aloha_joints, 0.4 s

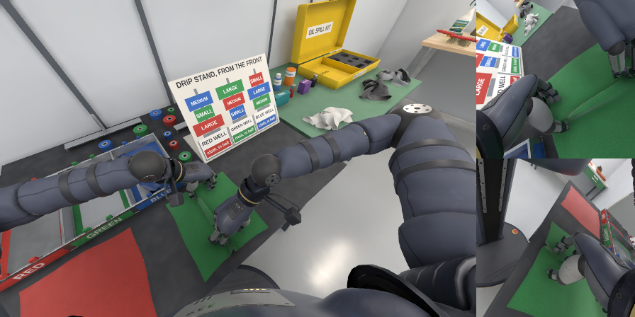R joints 88 36 -107 132 95 -44 -31, 264 -18 15, 0 0 -100, -48 88 0, 43, tips 15 29 124, 21 82 126, 4 93 125, -13 56 121, -28 58 109. L joints 67 48 -82 126 61 -55 18, 415 61 15, 0 -1 -100, -47 88 -1, 45, tips 15 -3 124, 21 -61 125, 4 -65 125, -13 -58 122, -28 -60 110. Torso joints 638. Base. Head -8 50. Camera 126 -10 505, 64 -9 -77, -14 -99 0
[1.168, 0.841, -1.435, 2.195, 1.071, -0.960, 0.315, 0.47, 0.015, -0.003, 0.124, 0.021, -0.061, 0.125, 0.004, -0.065, 0.125, -0.013, -0.058, 0.122, -0.028, -0.060, 0.110, 1.529, 0.633, -1.869, 2.298, 1.650, -0.769, -0.540, 0.45, 0.015, 0.029, 0.124, 0.021, 0.082, 0.126, 0.004, 0.093, 0.125, -0.013, 0.056, 0.121, -0.028, 0.058, 0.109, 0.638, 0.000, 0.000, 0.000, -0.138, 0.873]

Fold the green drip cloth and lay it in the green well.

[1.170, 0.826, -1.436, 2.184, 1.070, -0.966, 0.317, 0.40, 0.015, -0.004, 0.124, 0.021, -0.055, 0.125, 0.004, -0.058, 0.125, -0.013, -0.048, 0.122, -0.028, -0.050, 0.109, 1.527, 0.649, -1.869, 2.297, 1.661, -0.775, -0.563, 0.39, 0.015, 0.035, 0.124, 0.021, 0.081, 0.126, 0.004, 0.092, 0.125, -0.013, 0.048, 0.122, -0.028, 0.049, 0.109, 0.638, 0.000, 0.000, 0.000, -0.138, 0.873]
